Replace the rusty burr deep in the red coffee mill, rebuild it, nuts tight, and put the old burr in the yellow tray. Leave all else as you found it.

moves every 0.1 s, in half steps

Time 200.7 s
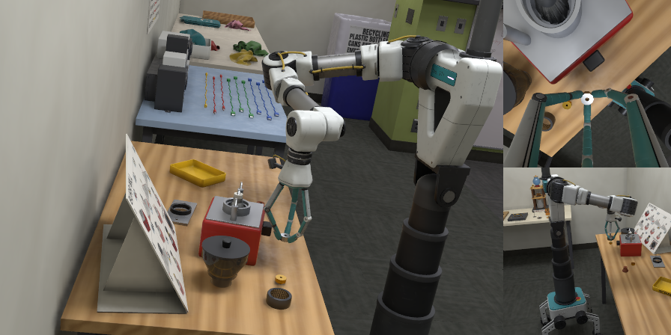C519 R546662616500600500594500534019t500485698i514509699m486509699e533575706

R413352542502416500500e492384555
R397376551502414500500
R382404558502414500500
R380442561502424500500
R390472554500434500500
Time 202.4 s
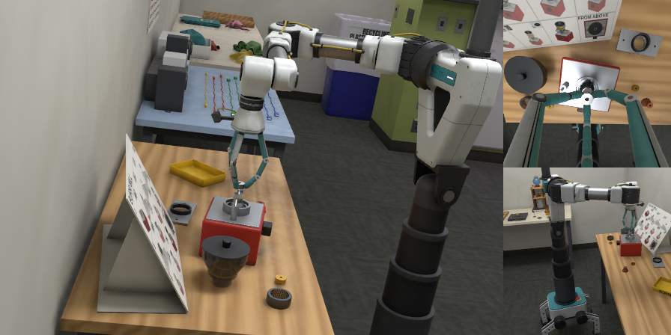C519 R514640632500600500541500591019t500484698i513508699m485508699e534557721

R504510500i482486492
R504516500
R504518500
hold
R502506498
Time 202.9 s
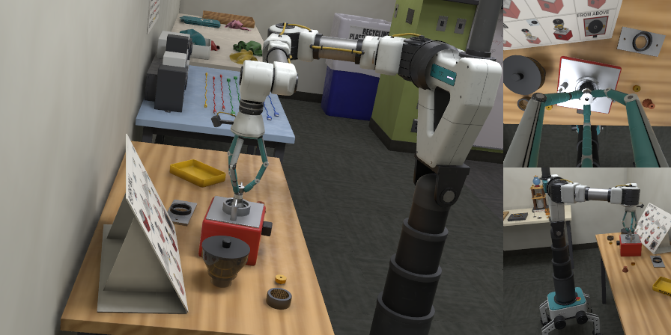C519 R514643632500600500541500591019t500484698i514508699m486508699e534559721

R502500498
hold
hold
R502498498500550500500e500498502
R502498498500598500500
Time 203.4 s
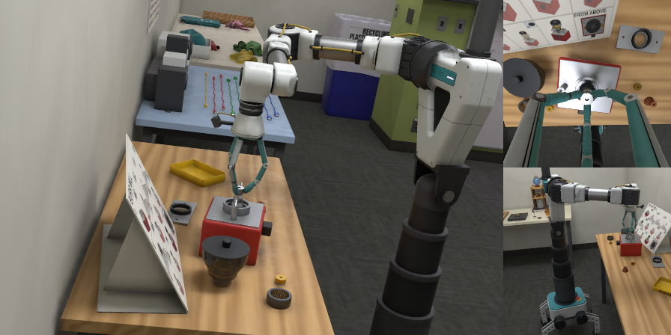C519 R514643632500600500550500587019t500484698i514507699m486508699e534559721

R502498498500640500500
R502498498500656500500
R502498498500662500500m517486492e502512504
R502498498500664500500
R502498498500666500500
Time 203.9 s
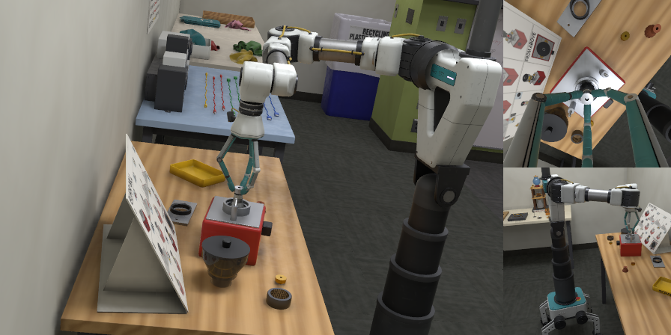C519 R514643632500600500600500501019t500484698i514507699m486509699e534561721

R502498498500666500500i480488491e502512504
R502498498500666500500
R502498498502666500500m516485493
R502498496502664500500e500508498
R502498496502664500500
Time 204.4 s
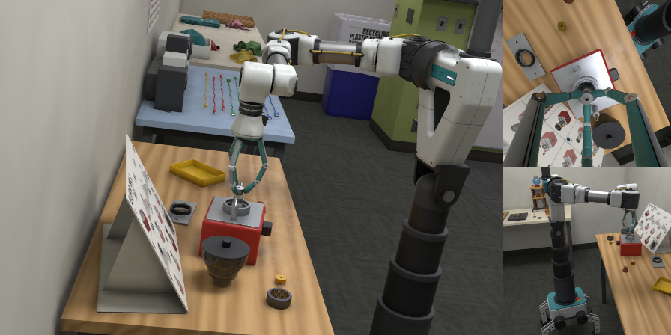C519 R514644632500600500545500411019t500484698i514507699m486508699e534563721

R502498498500664502500
R502498498500666502500
R502498498500666502500e502512502
R502498498500666500500i481489492
R502498498500666500500
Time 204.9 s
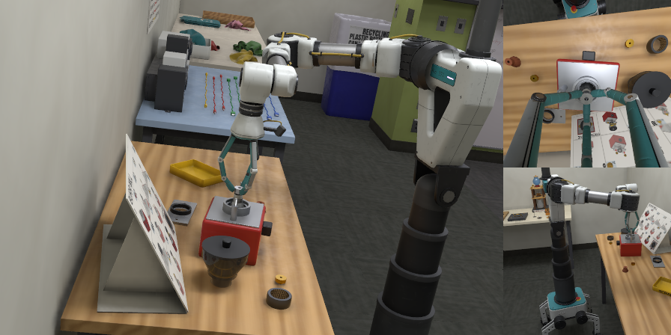C519 R514644632500600500440500420019t500483698i514507699m486507699e534565721

R502498500500664500500
R502498500500664500500e504518506
R502498500500664500500
R502498500500666502500
R502498500500666502500e504516506
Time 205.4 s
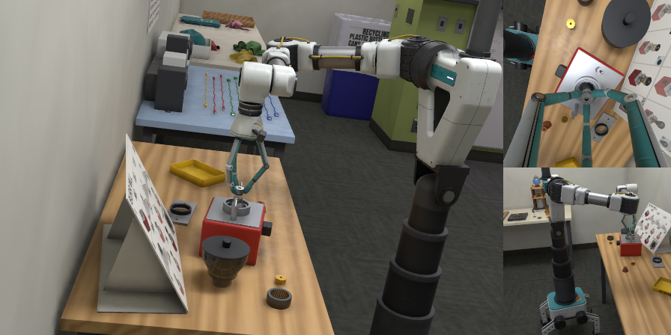C519 R514644632500600500402500518019t500483698i514507699m486507699e535569721

R504498498500666502500
R504498498500656500500
R504498498500616500500
R502498498500568500500
hold
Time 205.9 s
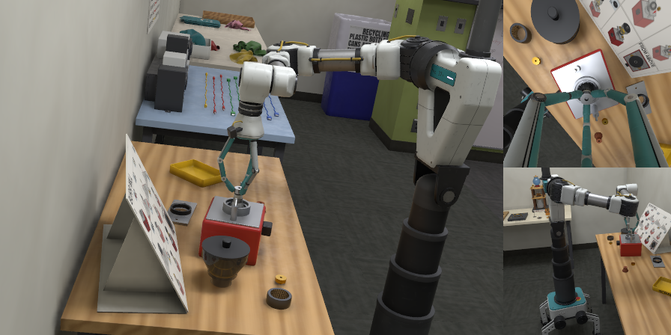C519 R514644632500600500447500585019t500484698i513507699m485507699e535572721

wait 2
Ri483487492m517486492
Rt500512497i487490495m513489495
R504498498500498500500t500504499i495497498m504496498
R504498498500496500500t500499500i500501500m499500500
R504498498500494500500t500499500i501501500m499501500
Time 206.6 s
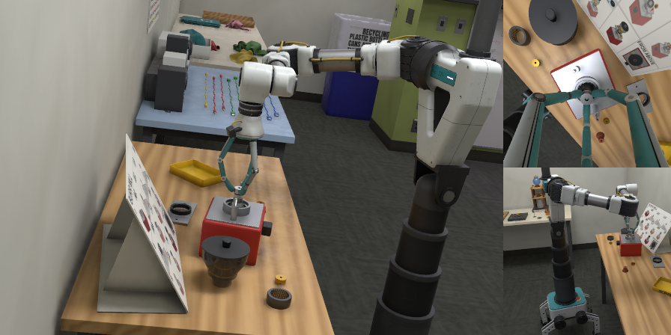C519 R514644632500600500448500585023t500482699i515509699m484508699e535572721

R504498498500486500500t500498500i501500500m499501500e500494506
R504498498500446500500t500498500i502500500m498501500
R504496500500402500500t500497500i503501500m497501500
R502496500500364500500t500499500m498501500e498480506
R502496500500346500500t500499500i502502500m498501500
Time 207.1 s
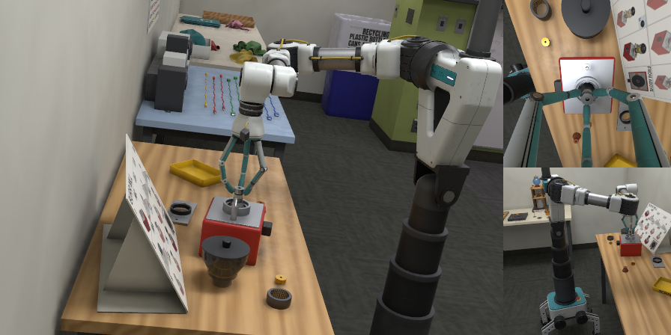C519 R514644632500600500412500548029t500479699i518510699m481510699e535571721

R502496500500338500500t500498500i502501500m499501500
R502498498500336500500i502501500m499501500
R502498498500336500500m500501500e498482502
R502498498500336500500
R502498498500336500500
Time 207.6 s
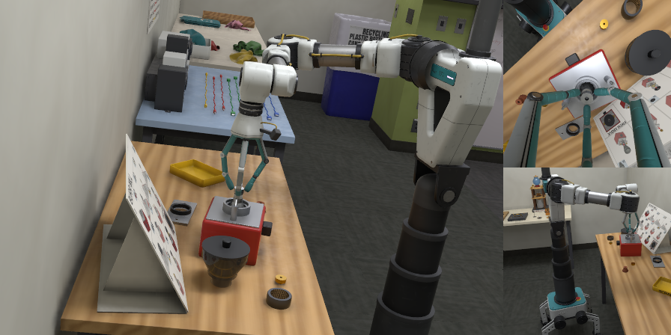C519 R514643632500600500417500444033t500477699i520511699m480511699e535567721

R504498498500336500500
R502498500500336500500e498484502
R502498500500336500500
R502496500500336500500
R502496498500336500500
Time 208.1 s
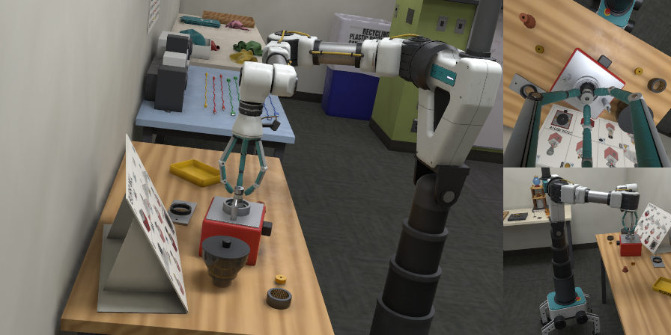C519 R514643632500600500513500401033t500477699i520511699m480511699e534564721

R502498498500336500500e498484498
R502498498500336500500
R504498498500336500500
R504498500500336500500
R504498500500336500500e500490504
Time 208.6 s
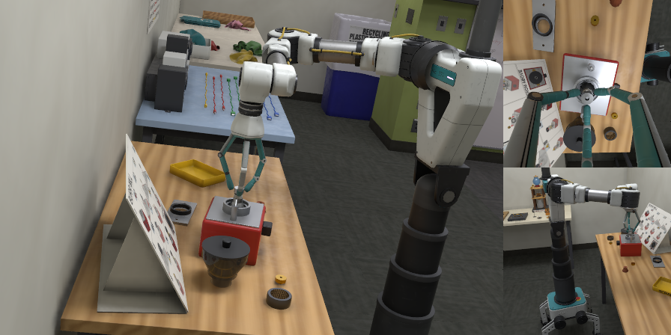C519 R514644632501600500594500466033t500477699i520511699m480511699e534562721

R502498498500336500500
R502496498500336500500
R502496498500336500500e500488502
R502498500500336500500
R502498500500344500500
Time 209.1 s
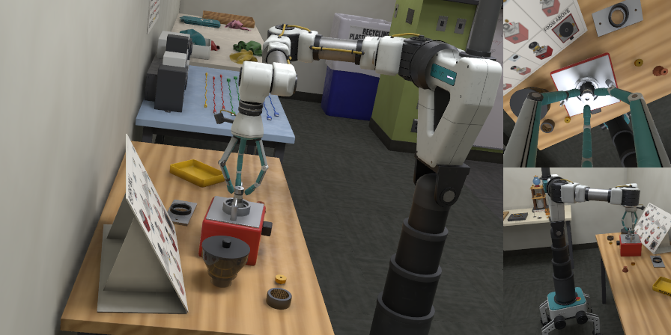C519 R514643632500600500572499569033t500477699i520511699m480511699e534560720

R504498498500384500500
R502498498
hold
hold
hold
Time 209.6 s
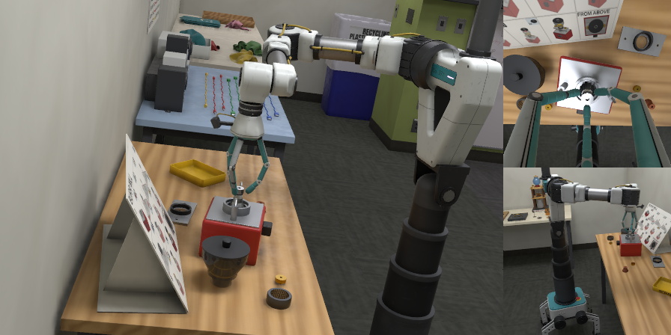C519 R514644632500600501540499592033t500477699i520511699m480511699e534559720

hold
Rt500501500i498499500m502499500
Rt500503500i496498500m504498500
hold
Rt500503500i496498500m504498500
Rt500503500i496498500m504498500
Rt500503501m500500501
Rt500503501i501500500m499500500
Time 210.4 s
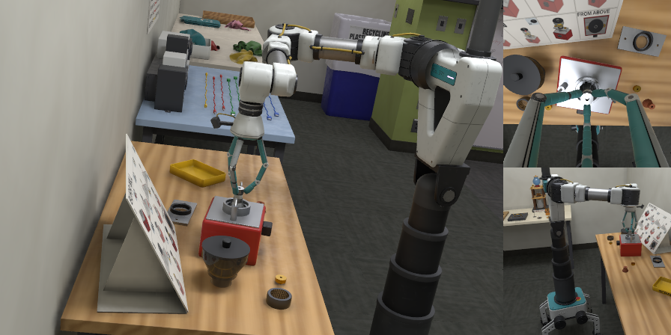C519 R514643632500600501540499592024t500483700i515509700m483510700e534559720

Rt500499500i498499500m503498499
Rt500506498i490495497m512493496
Rt500512495i483490494m518490493
R504498498500508500500t500511496i485491494m516491494
R502498498500548502500e500496504
R502496498500596502500t500509497
R502496500500636502500i485492494
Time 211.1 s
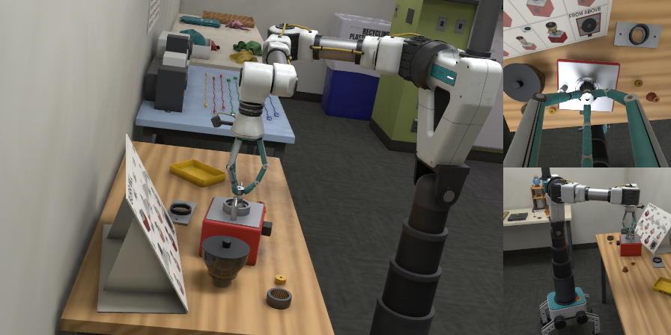C519 R514644632500600501557500582020t500484698i514507699m486509699e534559720

R502496500500656500500
R502498500500662500500e502510506
R502498498500664500500t500511496i482492493m517490493
R502498498500664502500t500512496i480491492m519489492
R502498498500664502500t500514495i478489491m521488491
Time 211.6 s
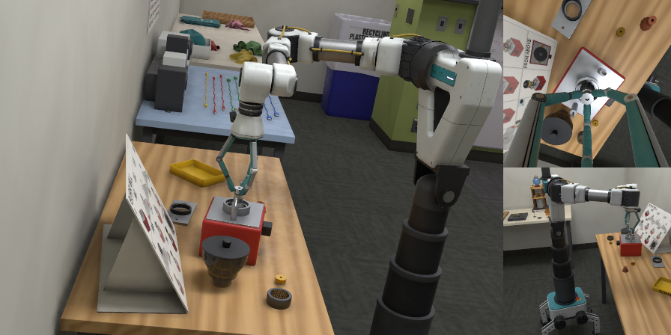C519 R514644632500600500599500490020t500484698i514508699m486508699e534561721

R502496498500666502500e502510504
R502496498500666500500m520488492
R502496498500666500500i478490491
R504496498500664500500e502512504
R504496498500664500500
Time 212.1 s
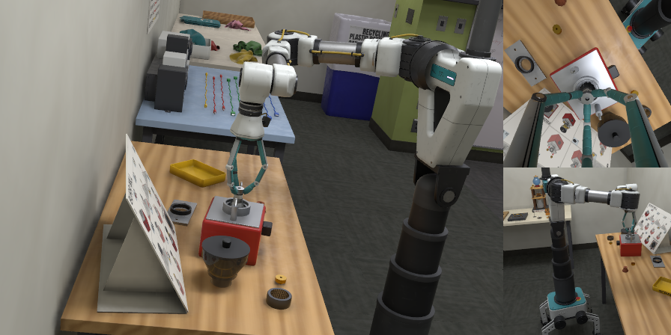C519 R514644632500600500535500406019t500484698i514507699m486508699e534564721

R504496498500664500500
R502496498500666500500e502512504
R502498498500666502500
R502496498500666502500
R504496498500666500500e502512500
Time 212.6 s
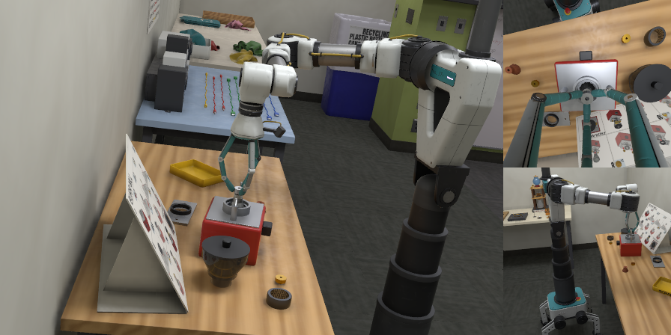C519 R514644632500600500432500427019t500484698i514507699m486507699e534566721

R502496498500666500500
R502496498500664500500
R502498498500664500500
R502498498500664500500e504518504
R502496498500666500500
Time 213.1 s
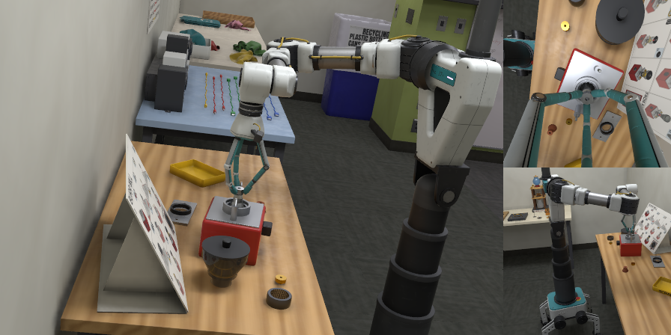C519 R514644632500600500404500528019t500484698i514507699m486507699e535570721

R502496498500658500500
R502496498502616502500i478490491m521490492
R502496498502568502500
hold
R502496498500510500500
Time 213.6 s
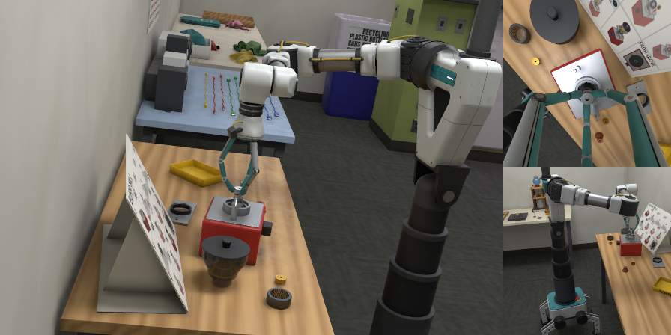C519 R514644632500600501447499585019t500484698i514508699m485508699e535572721

hold
hold
R502496498500498500500t500510497i483492494m517492494
R502496498500496500500t500503499i494497498m506497498
R502496498500494500500t500499500i501500500m499500500
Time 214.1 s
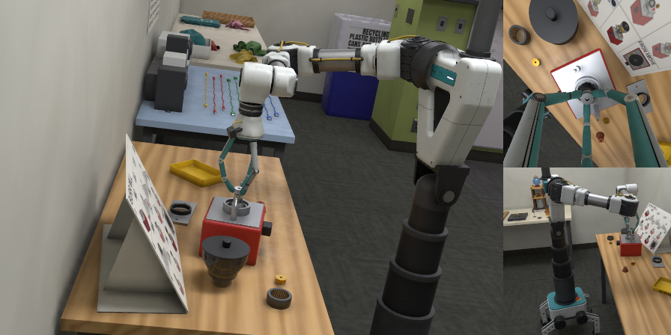C519 R514644632500600501447500585021t500483698i514508699m485508700e535572721

R502498500500486500500t500499500i501501500m499501500
R502498500500446500500t500498500i502501500m499501500e501490508
R504498500500400500500t500498500i502501500m499501500
R504498500500364500500t500497500i503502500m498502500
R504498498500346500500i503502500m497502500e498482506
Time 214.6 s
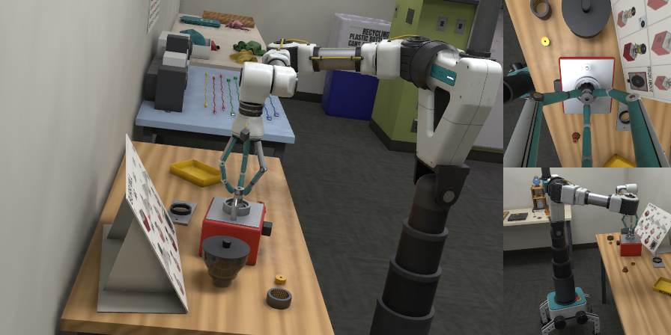C519 R514644632500600500412500548029t500480699i518510699m482510700e535571721

R502498500500340500500i503502500
R502498500500336500500t500498501
R502498498500336500500e498482502
R502498498500336500500
R502498498500336500500
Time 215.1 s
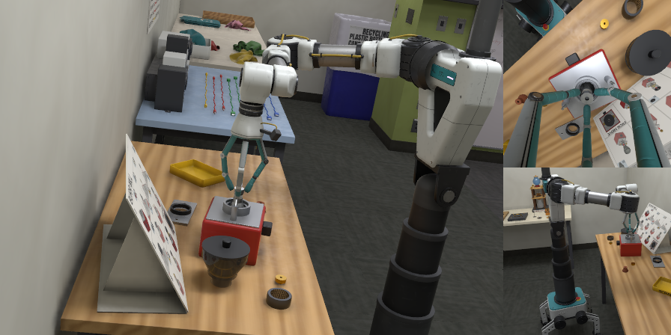C519 R514644632500600500417500444033t500477700i520512700m480511700e535567721

R504498498500336500500
R504498500502336500500e498484502
R504498500502336500500
R502496498502336500500
R502498498500336498500e498484500
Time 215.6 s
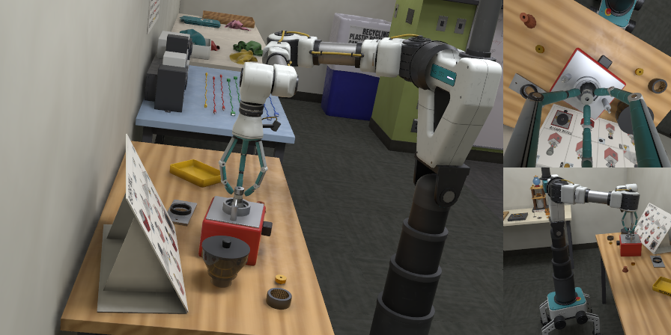C519 R514644632500600500513500401033t500477700i520512700m480511700e534564721

R502498498500336500500
R502498498500336500500
R504496500500336500500
R504498500500336500500e500488504
R502498500500336500500
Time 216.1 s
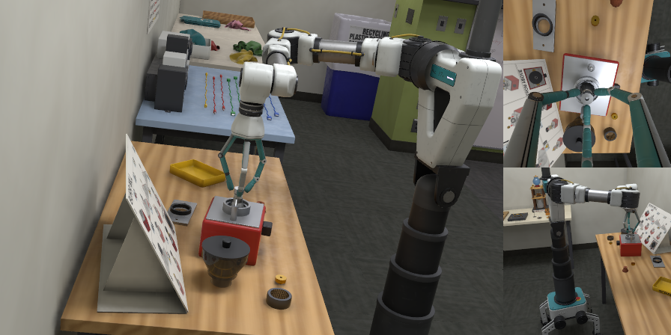C519 R514644632500600500594500467033t500477700i520512700m480511700e534562721

R502498498500336500500
R502496498500336500500e500488502
R502498498500336500500
R502498498500336500500
R502498500500344500500e500490504
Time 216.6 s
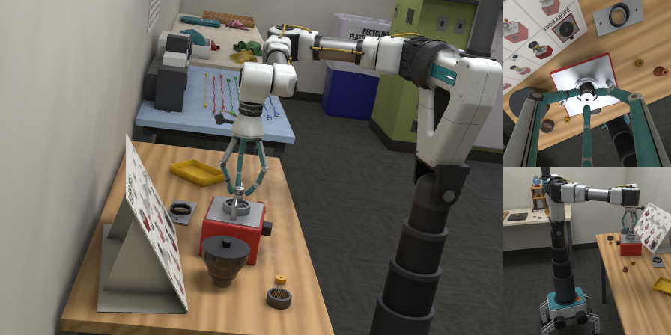C519 R514644632500600500572500569033t500477700i520512700m480511700e534560721

R502498498500386500500
R502496498500432500500
hold
hold
R504498500
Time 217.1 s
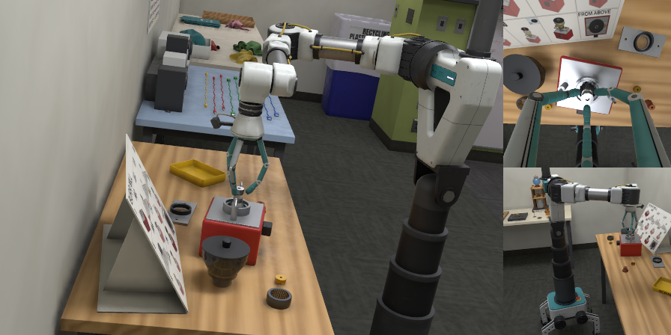C519 R514644632500600500539500592033t500477700i520512700m480511700e533558720

hold
Rt500503500i498499500m503498500
Rt500505500i496497500m505497500
Rt500505500m505497500
Rt500505500i496497500m505497500
Rt500501500i496498500m505497500
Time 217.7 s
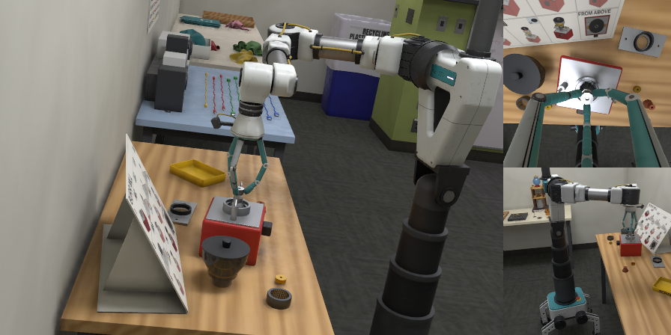C519 R514644632500600500539500592023t500482700i516509700m485508700e534558720

Ri495498500m501500500
Rt500505498i495497498m507497497
Rt500513496i487493495m514492494
R502498498500508500500t500514496i486492494m517491494
R502498498500550502500m516491494
R502498500500598502500t500512496i486492494
R502498500500636502500i485492494m515490494e502510506
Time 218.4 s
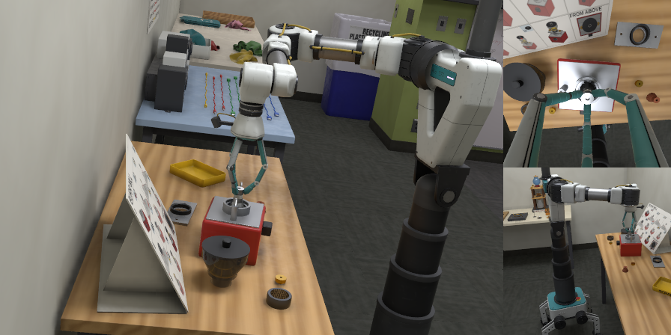C519 R514644632500600500557500582020t500484699i515508699m487508700e534559721

R502498500500656500500
R502498500500662500500e500504500
R502498500500664500500i484492494m516490493
R502498500500664500500t500514495i482491493m518488492
R504498500500666500500t500516495i480489492m520487491
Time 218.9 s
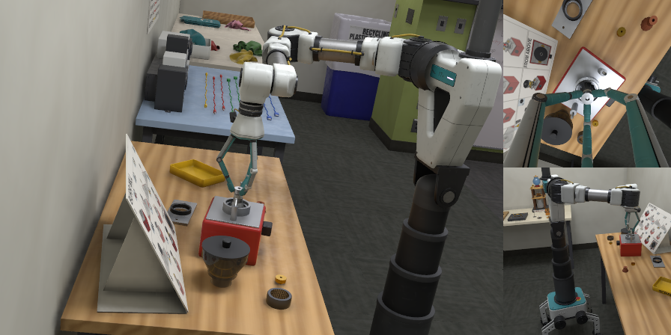C519 R514644632500600500600500490020t500484699i514508699m486508699e534561721

R504498500500666500500i479489491m521487491
R504498498502666500500i479488491e502514502
R504498498502664500500
R504498498502664500500e502510502
R504498498500664500500
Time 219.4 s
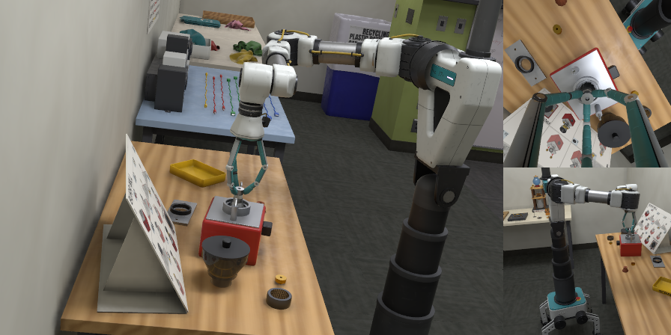C519 R514644632500600501536500407019t500484699i514508699m486507699e534564721

R504498498500666502500
R504498498500666502500e502512504
R504498498500666500500
R502498498500664500500
R502498498500664500500
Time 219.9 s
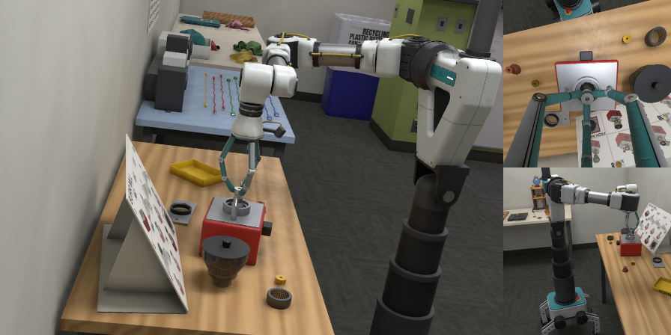C519 R514644632500600500432500427019t500484699i514508699m486507699e534566721

R502498498500666500500e502512500
R502498498500666502500
R502498498500666502500i480487491m522489491
R502498498500664502500
R502498498500664502500e504518504
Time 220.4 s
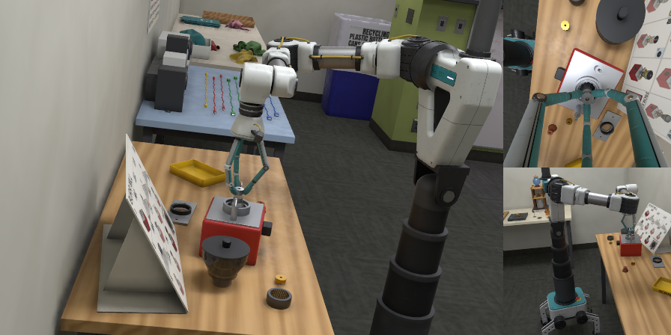C519 R514644632500600500404500528019t500484699i514508699m487507699e535570721

R502498498500658500500
R502498498500616500500
R500498498500568500500
Rt500511496i485492494m515491494
Rt500512496i484491494m516491494
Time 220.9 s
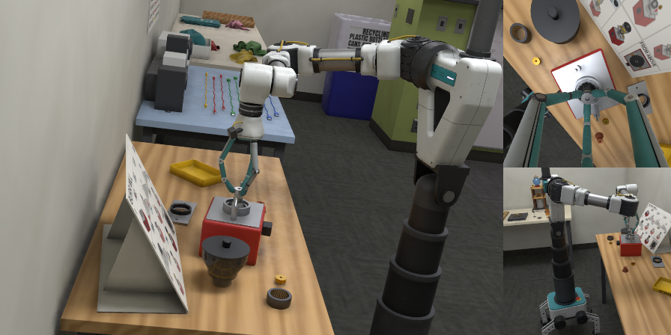C519 R515644632500600500446500584019t500484699i514508699m487508699e535572721

Rt500514496i482490493m518489493
Rt500516495i480489492m521488492
Rt500512496i484491494m516491494
Rt500504499i495497498m506497498
R502498498500496500500t500499500i501500500m500501500
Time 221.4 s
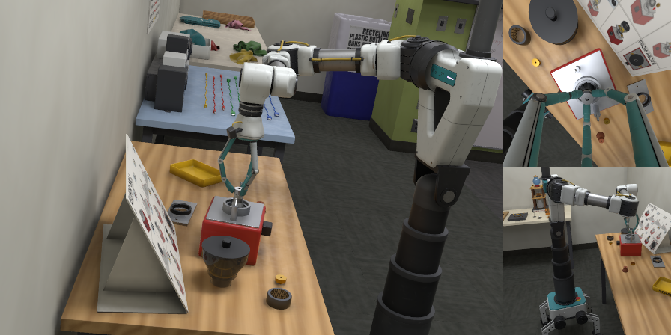C519 R514644632500600500448500585021t500483699i515508699m485508700e535572721

R502498498500494500500t500499500m499501500
R502498498500486500500t500498500i502501500m499501500
R502498500500446500500t500498500i502501500m499501500
R504498500500400500500t500495500i504502500m495503500e498484504
R504498500500362500500t500497500i504502500m495503499
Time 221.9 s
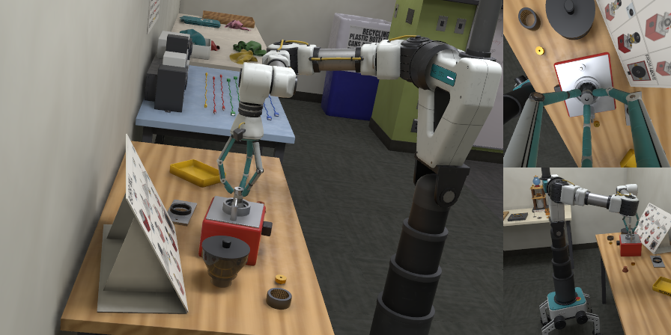C519 R514644632500600500423500564031t500478699i518510699m481510700e535571721

R504498500500346500500t500498500m497502499
R502498500500340500500i501501500
R502498498500338500500m501500500e498482504
R502496498500336500500
R502496498500336500500
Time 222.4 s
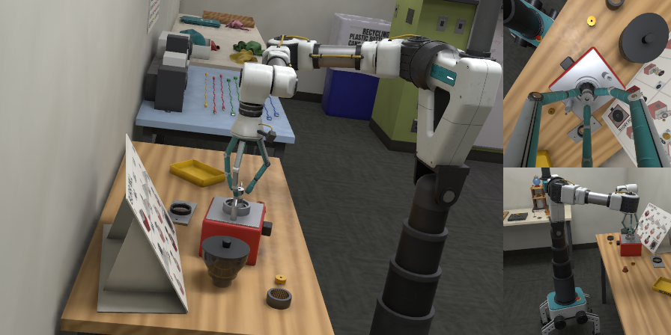C519 R514644632500600500407500463033t500477699i520511699m480512699e535568721

R504498498500336500500
R504498500500336500500e498482502
R504498500500336500500
R502498500500336500500
R502498498500336500500
